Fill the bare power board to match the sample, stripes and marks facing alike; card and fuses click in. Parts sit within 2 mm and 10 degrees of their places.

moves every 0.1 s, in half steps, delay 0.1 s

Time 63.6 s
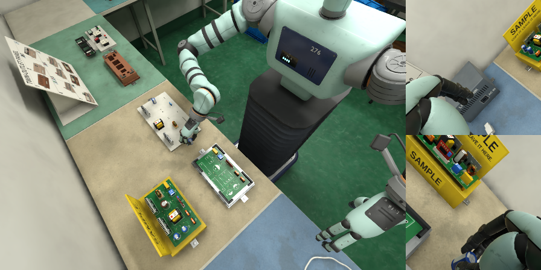C561 R476667335497600497421496439010t513528604i518549605m503552605e475630426 L556603257500600500579500562081t513510603i518411604m503410605e648570275

R563494421
R563496421
R561496420
R563496421
R563498421500500498500e550486414
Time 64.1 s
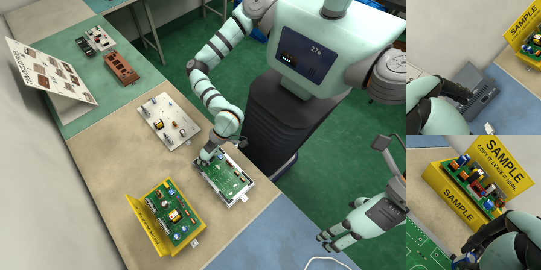C561 R494667312496600498421496438010t513528604i518549605m503552605e484633400 L556603257500600500579500562081t513510603i518411604m503410605e648570275

R561496422e553480417
R558498424498500500500e558480424
R552510435e557484438
R540520451
R522524474
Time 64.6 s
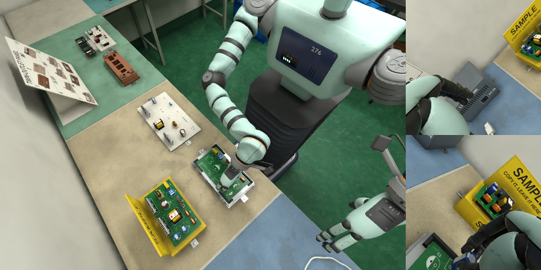C561 R509669291497600499421497439010t513528604i518549605m503552605e500628378 L556603257500600500579500562081t513510603i518411604m503410605e648570275

R505524495t500510497
R497514504
hold
hold
R502498502
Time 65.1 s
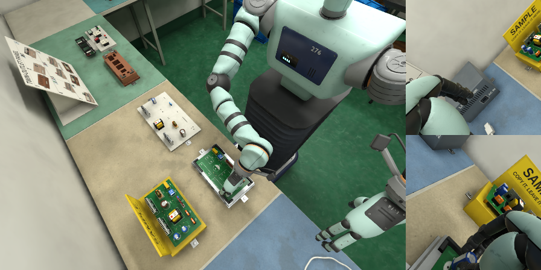C561 R511673289497600498421496439010t512528604i518549605m503552605e504629375 L556603257500600500579500562081t513510603i518411604m503410605e648570275

hold
R503500505498496502500
R505502507495494503500
hold
R502500502
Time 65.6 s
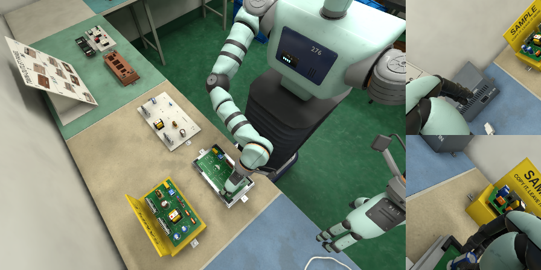C561 R512674289496600496423494437010t512528604i518549605m503552605e503630376 L556603257500600500579500562081t513510603i518411604m503410605e648570275

R500504502
R500506502
R502504502
R501504504
hold
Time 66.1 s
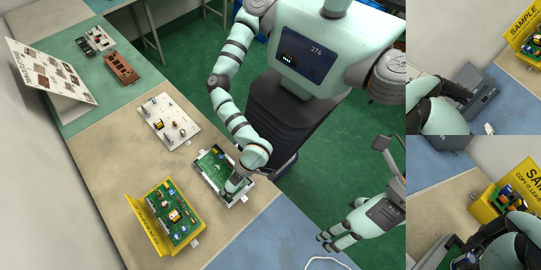C561 R512676289496600496423494437010t512528604i518549605m503552605e504630376 L556603257500600500579500562081t513510603i518411604m503410605e648570275

hold
R500500502t500507498i499495498m501497499
Rt500502500i500498500m500499500
Rt500499500i500501500m500501500
Rt500499500i500502500m500502500
Rt500499500i500502500m500502500
R501496504t500498500i500503500m500503500
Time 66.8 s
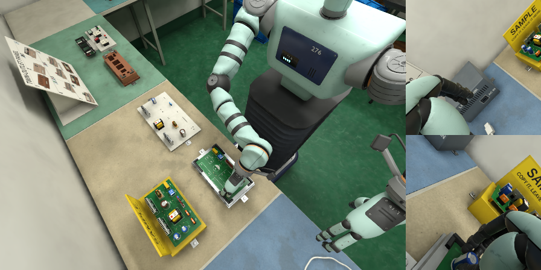C561 R512677289496600496423494437014t512526604i518550605m503554605e504630376 L556603257500600500579500562081t513510603i518411604m503410605e648570275

R501484504t500496500i500504500m500504500
R499470506i500504500m500503500
R485462524498508500500t501498500i500505500m500501500
R467462544500516500500t501498500i500504500m500501500e469502524
R452476564500524500500e464512536
